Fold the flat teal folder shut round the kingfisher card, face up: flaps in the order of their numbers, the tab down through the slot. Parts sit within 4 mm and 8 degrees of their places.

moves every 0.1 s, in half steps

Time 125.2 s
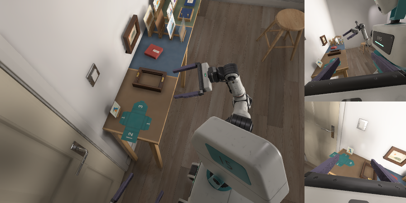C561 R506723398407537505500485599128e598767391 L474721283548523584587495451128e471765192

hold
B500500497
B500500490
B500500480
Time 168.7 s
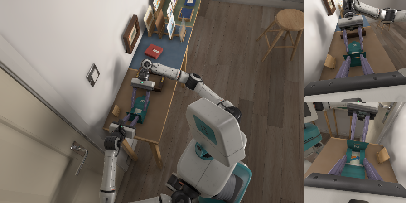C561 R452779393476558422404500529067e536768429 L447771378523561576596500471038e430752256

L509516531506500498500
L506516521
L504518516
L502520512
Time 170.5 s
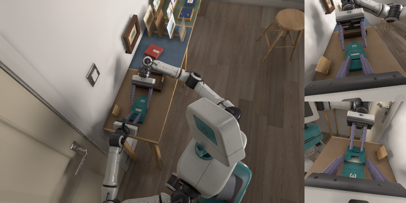C561 R453778398476559423404500529078e536767430 L450779386524557578596500471038e429756260

R500500500500500500460
R500500500500500500460
R500502500500500500460
R500502500500500500460
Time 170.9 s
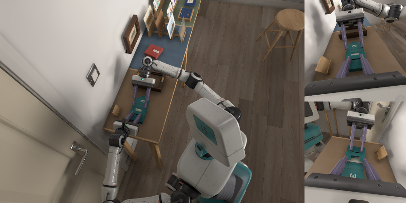C561 R453778398476559423404500529051e536767430 L450779386524557578596500471038e429756260

R500500500500500500460
R500500500500500500473
hold
hold
R498504494
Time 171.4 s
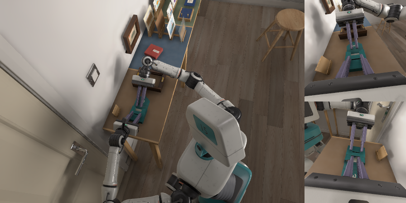C561 R453778398476559423404500529013e536767430 L450779386524557578596500471038e429756260

R495510487
R494516483
R495520487
R497516492500500500511
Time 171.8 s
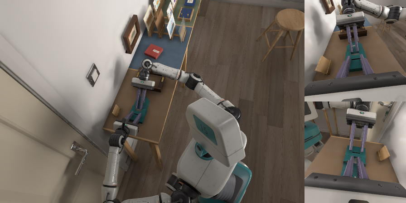C561 R452781395476559423404500529013e536769430 L450779386524557578596500471038e429756260

R499508496
hold
hold
hold
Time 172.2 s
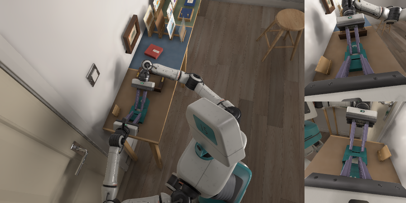C561 R452782394476559423404500529024e536770430 L450779386524557578596500471038e429756260

hold
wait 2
R503492509
R507486519
R507480525
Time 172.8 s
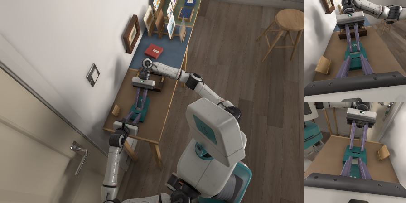C561 R453780397476559423404500529024e537769430 L450779386524557578596500471038e429756260

R506482523500500500526
R506492521
R508502523499502498540
R508504523500502500540 L500504500
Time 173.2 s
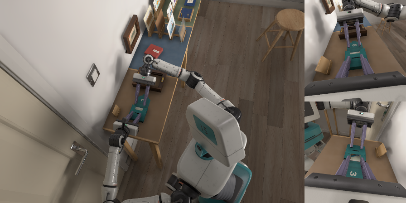C561 R455779402476559423405500530052e537766431 L450779386524557578596500471038e429756260

R506504521500500500540
R506506521500498500539
R506508521500500500515
R506522523
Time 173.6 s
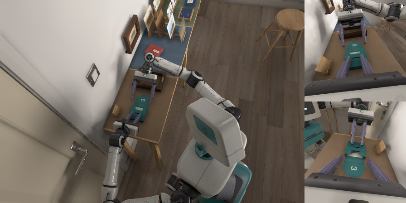C561 R456780406476559423405500530102e538766431 L450779386524557579596500471038e429756260

R507538521
R505530513
hold
hold
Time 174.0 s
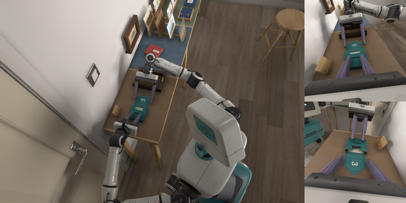C561 R457785409475558422405500530096e539768431 L450779386524557579596500471038e429756260

R499504503502498499492
hold
R498504501502500499497
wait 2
R499502498 L499502498
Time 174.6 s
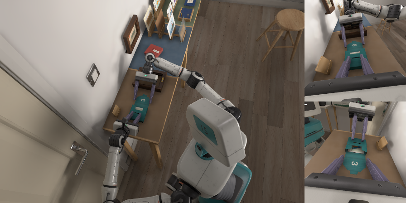C561 R457785409476558422404500529090e538767431 L450779386524557579596500471038e429756260

R498502494 L499502496
R497502492 L498500494
R497500491502500499500 L498500494
R497496492513500495500 L499502496
